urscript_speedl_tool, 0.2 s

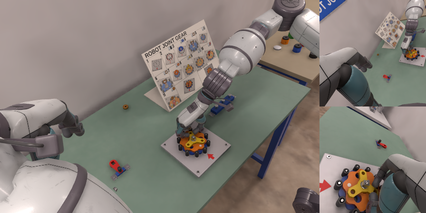R 54 783 619, 0 100 0, -95 0 -31, 6, tips 24 38 133, 27 74 135, 8 54 89. L -196 341 229, 0 100 0, 8 0 -100, 119, tips 21 14 152, 30 -130 154, 6 -130 154. Base. Camera 820, -7 70 71, 100 9 0

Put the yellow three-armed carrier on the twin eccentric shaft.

speedl(in_tool([0.003, 0.020, 0.000, 0.02, -0.02, -0.71]), a=5) # right
rq_move(255) # right
set_thumb([0.005, 0.007, 0.000]) # right
set_index([0.000, -0.005, 0.000]) # right
set_middle([0.000, 0.000, -0.018]) # right
speedl(in_tool([0.000, 0.000, 0.000, 0.00, 0.00, 0.00]), a=5) # left
rq_move(0) # left
set_thumb([0.000, 0.000, 0.000]) # left
set_index([0.000, 0.000, 0.000]) # left
set_middle([0.000, 0.000, 0.000]) # left
set_base([0.000, 0.000, 0.00])
